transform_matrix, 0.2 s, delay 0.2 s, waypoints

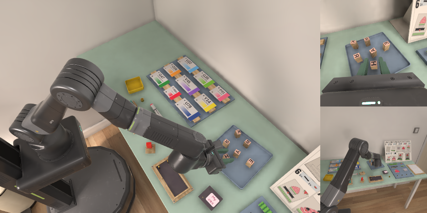R 669 -412 843, 78 -8 -62, -11 -99 0, 30. Base. Camera 378 -638 1651, 17 56 -81, 90 -43 -11
matrix: 0.616 -0.105 0.781 0.669 -0.066 -0.994 -0.082 -0.412 0.785 -0.001 -0.619 0.843; gripper: 0.030
base: 0.000 0.000 0.000

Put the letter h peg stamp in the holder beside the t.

matrix: 0.614 -0.107 0.782 0.669 -0.064 -0.994 -0.085 -0.412 0.787 0.002 -0.617 0.843; gripper: 0.013
base: 0.000 0.001 0.000
